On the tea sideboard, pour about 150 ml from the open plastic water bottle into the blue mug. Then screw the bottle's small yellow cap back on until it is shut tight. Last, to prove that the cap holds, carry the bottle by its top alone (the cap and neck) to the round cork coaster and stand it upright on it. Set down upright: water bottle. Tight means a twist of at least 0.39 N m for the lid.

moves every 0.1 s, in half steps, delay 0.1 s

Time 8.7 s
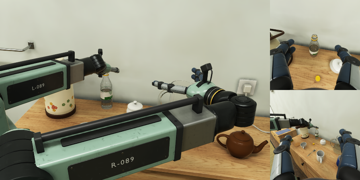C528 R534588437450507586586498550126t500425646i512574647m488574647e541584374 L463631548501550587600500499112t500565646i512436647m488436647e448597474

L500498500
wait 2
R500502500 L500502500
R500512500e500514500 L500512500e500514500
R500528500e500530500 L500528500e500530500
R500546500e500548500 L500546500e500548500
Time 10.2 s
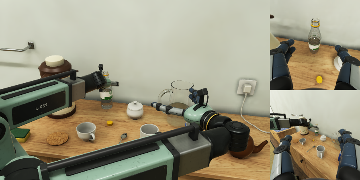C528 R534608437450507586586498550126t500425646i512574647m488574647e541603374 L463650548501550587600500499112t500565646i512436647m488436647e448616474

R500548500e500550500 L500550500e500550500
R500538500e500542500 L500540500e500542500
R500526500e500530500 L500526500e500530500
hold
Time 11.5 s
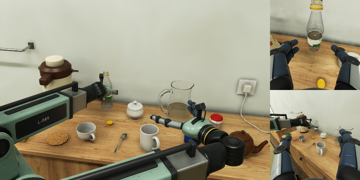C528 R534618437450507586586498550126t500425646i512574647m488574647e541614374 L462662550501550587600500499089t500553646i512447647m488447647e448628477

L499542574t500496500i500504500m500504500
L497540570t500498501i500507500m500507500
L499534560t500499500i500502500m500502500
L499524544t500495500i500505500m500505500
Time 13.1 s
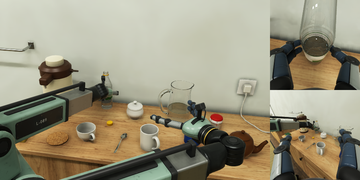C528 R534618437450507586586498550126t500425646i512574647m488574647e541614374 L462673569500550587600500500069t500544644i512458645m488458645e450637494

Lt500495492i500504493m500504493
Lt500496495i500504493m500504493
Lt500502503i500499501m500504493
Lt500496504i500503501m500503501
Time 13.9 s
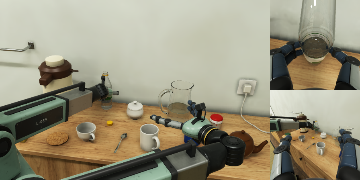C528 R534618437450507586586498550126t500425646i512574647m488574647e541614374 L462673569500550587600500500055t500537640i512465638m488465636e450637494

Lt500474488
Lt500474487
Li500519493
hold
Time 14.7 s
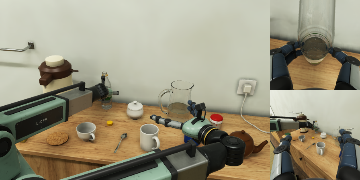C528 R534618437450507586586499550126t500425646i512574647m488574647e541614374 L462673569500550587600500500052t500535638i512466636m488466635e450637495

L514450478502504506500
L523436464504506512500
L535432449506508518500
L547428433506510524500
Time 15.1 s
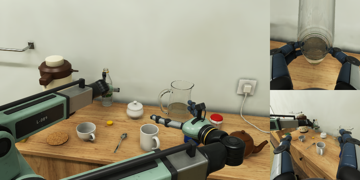C528 R534618437450507586586498550126t500425646i512574647m488574647e541614374 L464666566500549587600503498052t500535638i512466636m488466635e451632492

L562434419507512528500
L572440409507514532500
L582452406509514534500
L590460406507514536500
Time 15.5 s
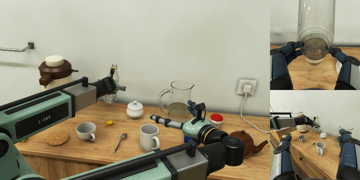C528 R534618437450507586586499550126t500425646i512574647m488574647e541614374 L475653552498545589597521491052t500535638i512466636m488466635e462623476

L596472408507512536500
L600484410507512536500
L604496412507512536500m500517496
L608508416507512536500
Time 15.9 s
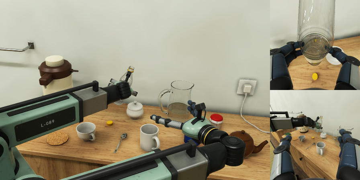C528 R534618437450507586586499550126t500425646i512574647m488574647e541614374 L489649538496541591591539486052t500535638i512466636m488466635e473622466

L608520422507512536500
L609530426507512534500
L607542432507510534500
L607552436505510532500
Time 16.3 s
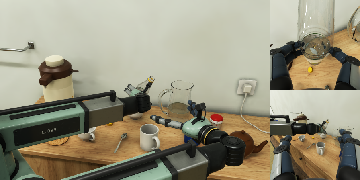C528 R534618437450507586586499550126t500425646i512574647m488574647e541614374 L507652524494536593579558482052t500535638i512466636m488466636e489627454

L605562442505508532500
L601572446503508532500
L593572454505508532500
L581568462505506530500
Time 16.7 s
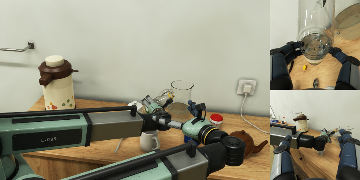C528 R534618437450507586586499550126t500425646i512574647m488574647e541614374 L527664513492531595564575481052t500535638i512466636m488466636e511642445

L563556471507506530500
L544542479507504532500
L528522487507504532500
L512506494509502532500
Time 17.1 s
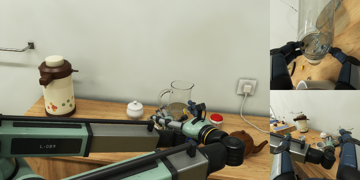C528 R534618437450507586586499550126t500425646i512574647m488574647e541614374 L537673508490526596550585482052t500535638i512466636m488466636e520650442

L502494498509500528500
L494488500510500524500
L494486500508500520500
L494488502506500514500
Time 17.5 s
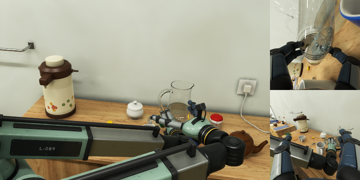C528 R534618437450507586586499550126t500425646i512574647m488574647e541614374 L539673508487519597535593487052t500535638i512466636m488466636e524655441

hold
L498496500502500504500
L498496500
hold
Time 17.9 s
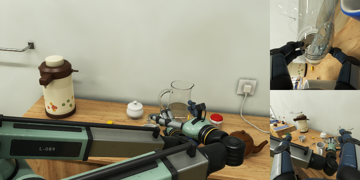C528 R534618437450507586586499550126t500425646i512574647m488574647e541614374 L538672508486515598529595489052t500535638i512466636m488466636e524655441

hold
L500494502502494510500
L500490504504490520500
L498484504505490526500
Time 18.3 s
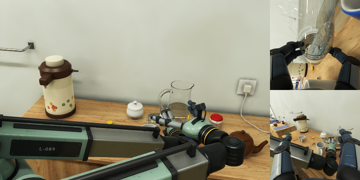C528 R534618437450507586586499550126t500425646i512574647m488574647e541614374 L538672508485515598528596490052t500535638i512466636m488466636e524656441

L498480502507494526500
L496476500508498524500
L498474500508498524500t500476489i500519491m500519492
L498476500508500520500
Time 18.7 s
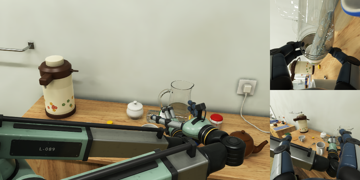C528 R534618437450507586586499550126t500425646i512574647m488574647e541614374 L537669508479508597512599495052t500535638i512466636m488466636e527657441

L500478500508500518500
L500480500506500516500
L500482500506500514500t500474488m500517493
L500482500506500514500
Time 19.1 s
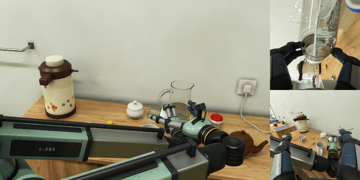C528 R534618437450507586586499550126t500425646i512574647m488574647e541614374 L537665508478502598502600498052t500537637i512468634m488468634e528657441

L500482500506500514500
L500486500t500474488i500518492m500517493
L500488500502500508500
hold
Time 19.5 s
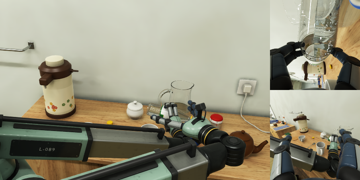C528 R534618437450507586586499550126t500425646i512574647m488574647e541614374 L538663508478497598494600501052t500537636i512468633m488468633e528657441

L500496500
hold
hold
hold
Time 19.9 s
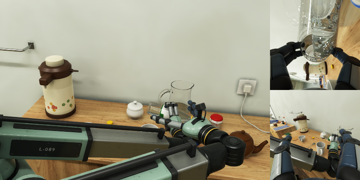C528 R534618437450507586586499550126t500425646i512574647m488574647e541614374 L538662508478497598492600502052t500537635i512468633m488468632e528657441

Lt500475489i500518492m500517493
hold
hold
hold
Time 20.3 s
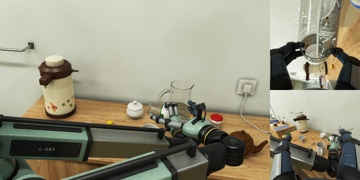C528 R534618437450507586586499550126t500425646i512574647m488574647e541614374 L538662508478497598492600502052t500537635i512468632m488468631e528657441

hold
hold
hold
hold
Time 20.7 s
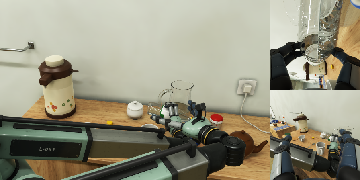C528 R534618437450507586586499550126t500425646i512574647m488574647e541614374 L538662508478497598492600502052t500537634i512468632m488468631e528657441

hold
hold
hold
hold
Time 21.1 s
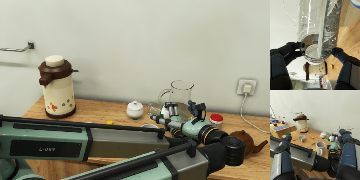C528 R534618437450507586586499550126t500425646i512574647m488574647e541614374 L538662508478497598492600502052t500537634i512468632m488468631e528657441

hold
hold
L500498500500500498500
L498500500500500496500
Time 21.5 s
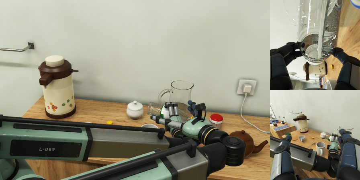C528 R534618437450507586586499550126t500425646i512574647m488574647e541614374 L538662508478497598492600502052t500537634i512468632m488468631e528657441

L498506500498500492500
L498512500494500486500
L500520500492500478500
L500526500489500470500
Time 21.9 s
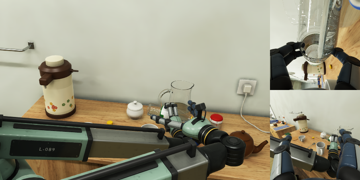C528 R534618437450507586586499550126t500425646i512574647m488574647e541614374 L538664508478498598496600501052t500537634i512468632m488468631e528657441

L500534500485500462500
L502536498483500456500
L504534498481500452500
L500524500483500450500
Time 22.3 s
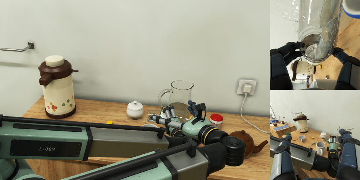C528 R534618437450507586586499550126t500425646i512574647m488574647e541614374 L538669508479510597516598493052t500537634i512468632m488468631e528656441

L492512504483498450500
L476492508485496452500
L460474513487496454500
L438456523491494458500
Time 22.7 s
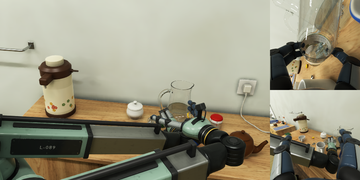C528 R534618437450507586586499550126t500425646i512574647m488574647e541614374 L537673509483525595544588484052t500537634i512468632m488468631e524651442

L417442530493492460500
L403438536495488462500
L391440540497488462500
L385448542497486464500
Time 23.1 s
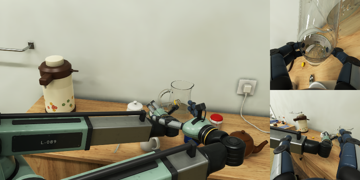C528 R534618437450507586586499550126t500425646i512574647m488574647e541614374 L525665513487534593565574482052t500537634i512468632m488468631e510640447

L379456544497486462500
L377468546497484462500
L377478548497484462500
L377488550497482462500
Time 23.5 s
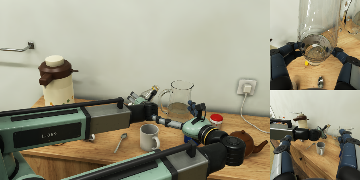C528 R534618437450507586586499550126t500425646i512574647m488574647e541614374 L505658521488539591582556487052t500537634i512468632m488468631e491631452

L377496554497482464500
L379504556497482464500
L379512560495482464500
L383516564495482464500
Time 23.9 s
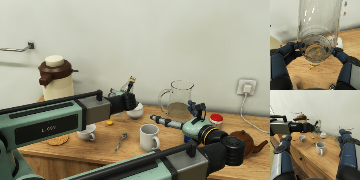C528 R534618437450507586586499550126t500425646i512574647m488574647e541614374 L484657529488544589593537495052t500537634i512468632m488468631e472627459

L387520566495480464500
L395524566497482468500
L405528562497482470500
L423530555498486476500
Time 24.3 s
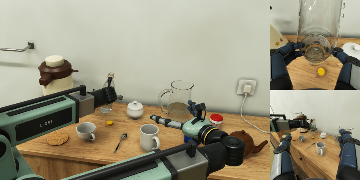C528 R534618437450507586586498550126t500425646i512574647m488574647e541614374 L465661541488549586599516504052t500537634i512468632m488468631e456628469

L439532545498488482500
L459534531498492488500
L474536517498494492500
L488532508
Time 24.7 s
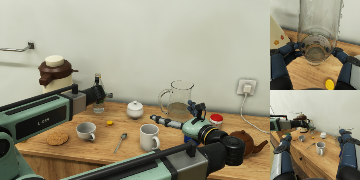C528 R534618437450507586586498550126t500425646i512574647m488574647e541614374 L453666549488552585599504512052t500536634i512468632m488468631e447631476

L496528502
L500520500
L500514500
L500506500
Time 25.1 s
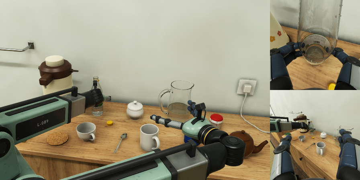C528 R534618437450507586586498550126t500425646i512574647m488574647e541614374 L452672550488552584599502513052t500536634i512468632m488468631e446635478

hold
hold
L500498498
hold
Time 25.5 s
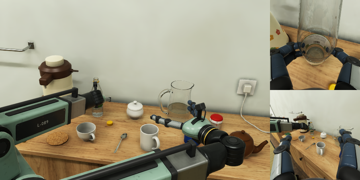C528 R534618437450507586586498550126t500425646i512574647m488574647e541614374 L452673550488552584599502513052t500536634i512468632m488468631e446636478

hold
hold
L500498500t500487496i500510497m500510497
Lt500500499i500501500m500501500
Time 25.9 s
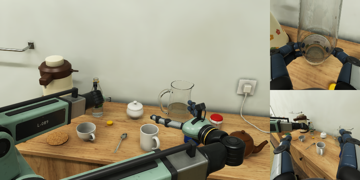C528 R534618437450507586586498550126t500425646i512574647m488574647e541614374 L452673550488552584599502513052t500536634i512468632m488468631e446636478

Lt500502503i500498503m500498503
Lt500503505i500497506m500497506
Lt500507511i500490515m500489516
Lt500508509i500489513m500488514
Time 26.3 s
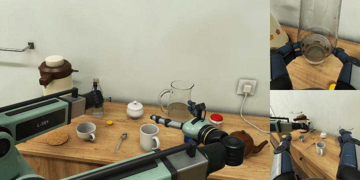C528 R534618437450507586586498550126t500425646i512574647m488574647e541614374 L452673550488552584599502513059t500541637i512464635m488465634e446636478

Lt500505506i500492508m500493508
Lt500500501i500498501m500498501
hold
hold
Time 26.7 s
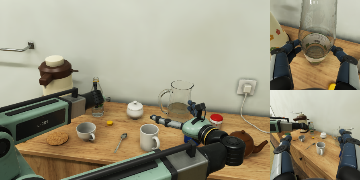C528 R534618437450507586586498550126t500425646i512574647m488574647e541614374 L452673550488552584599502513076t500547646i512454647m488454647e446636478

Lt500501500
Lt500501500
hold
hold
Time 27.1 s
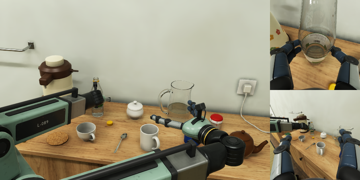C528 R534618437450507586586498550126t500425646i512574647m488574647e541614374 L452673550488552584599502513076t500547646i512454647m488454647e446636478

L500496498
L500492494
L502484488
L502474480
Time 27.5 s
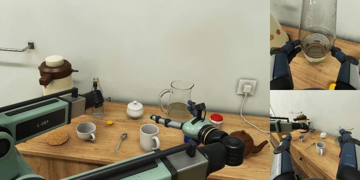C528 R534618437450507586586498550126t500425646i512574647m488574647e541614374 L452673550488552584599502513076t500547646i512454647m488454647e446636477

L505460474
L505448468
L505448460
L505460454498500502500
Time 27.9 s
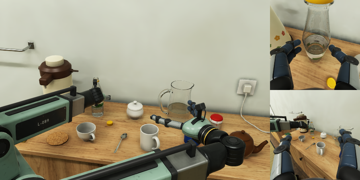C528 R534618437450507586586498550126t500425646i512574647m488574647e541614374 L452666545488552584599502513076t500547646i512454647m488454647e446629472

L509480448496500506500
L519504444494502510500
L533528443488508512500
L545546445482518516500
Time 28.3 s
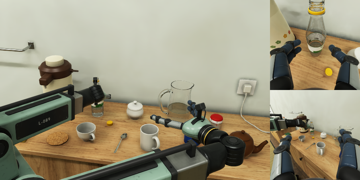C528 R534618437450507586586498550126t500425646i512574647m488574647e541614374 L454663537487553583599505513076t500547646i512454647m488454647e447627466

L555552451476528516500
L563548461472538517500
L559536473472544515500
L550524485472544513500
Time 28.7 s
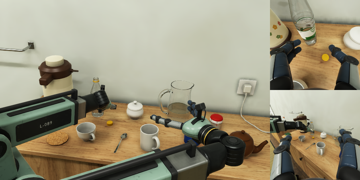C528 R534618437450507586586498550126t500425646i512574647m488574647e541614374 L464672528494564577599516494076t500547646i512454647m488454647e452629463

L536514493478538510500
L522508500482530506500
L512504502490520502500
L504500502
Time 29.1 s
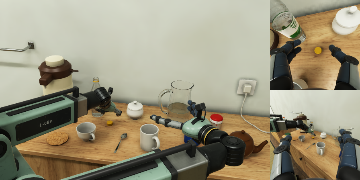C528 R534618437450507586586498550126t500425646i512574647m488574647e541614374 L470675526505572569594520473076t500547646i512454647m488454647e452627465

L502498500498504500500
hold
hold
hold
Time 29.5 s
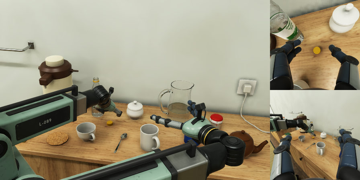C528 R534618437450507586586498550126t500425646i512574647m488574647e541614374 L471675527508574567593519468076t500547646i512454647m488454647e451627466

L500504502t500493494i500512486m500512487
L498510502t500489488
L498518506t500488486i500512486m500512486
L498526506t500489489i500503494m500504493
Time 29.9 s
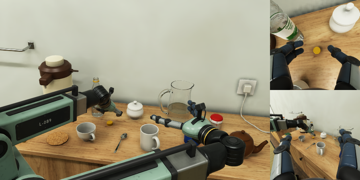C528 R534618437450507586586498550126t500425646i512574647m488574647e541614374 L471676527508574567593519468059t500541640i512465637m488464638e451627467

L500530510i500504497m500504496
L500534510t500497502i500501500m500500501
L500536510t500498505i500507498m500506498
L500536510t500504502i500501500m500502500
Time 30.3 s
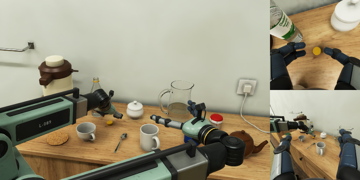C528 R534618437450507586586498550126t500425646i512574647m488574647e541614374 L471681528508574567593519468043t500530630i512470631m488469631e451631468

L498534510t500500498i500503499m500504499
L498534508t500492493i500507498m500507498
L500532506t500500498i500501500m500501500
L500530504t500501499i500497501m500497501
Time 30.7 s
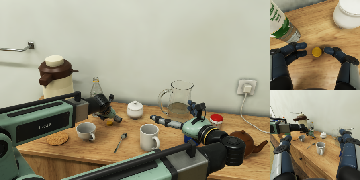C528 R534618437450507586586498550126t500425646i512574647m488574647e541614374 L470687530508574567593519468038t500529631i512474629m488474630e451636470

L500528502
L500524500
L500518500
L500512500
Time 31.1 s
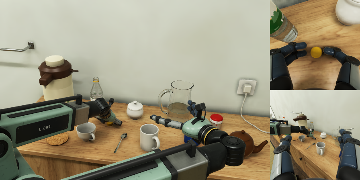C528 R534618437450507586586498550126t500425646i512574647m488574647e541614374 L470692530508574567593519468041t500530630i512472630m488472631e451640470

L500508500
hold
L498506500
Lt500502502
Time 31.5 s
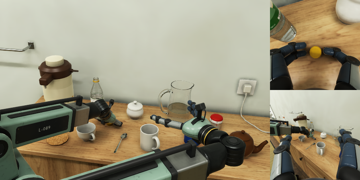C528 R534618437450507586586498550126t500425646i512574647m488574647e541614374 L471693530508574567593519468040t500529628i512471630m488471631e451641470

hold
Lt500496502i500505500m500505500
L498504500
Lt500496501i500505500m500505500
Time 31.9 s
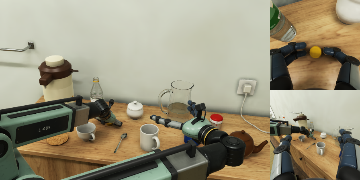C528 R534618437450507586586498550126t500425646i512574647m488574647e541614374 L471693530508574567593518468039t500529629i512472630m488472631e451641470

L496502502t500497500i500505500m500505500
Li500505500m500505500
Lt500498500i500505500m500505500
R500498500 Lt500497501i500505500m500505500
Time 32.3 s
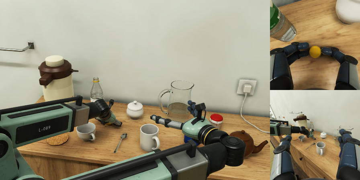C528 R534618437450507586586498550126t500425646i512574647m488574647e541614374 L471693530508574567593518468029t500525629i512479630m488478631e451641470

Lt500502500i500505500m500501500
Lt500502500i500505500
Li500505500m500500499
Li500505500
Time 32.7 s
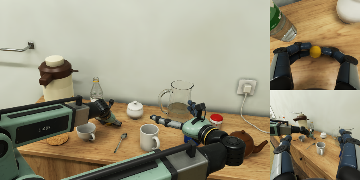C528 R534618437450507586586498550126t500425646i512574647m488574647e541614374 L470693530508574567593519468025t500525629i512485630m488480631e451641470

Li500505500
Li500505500
Li500505500
L502502500i500505500
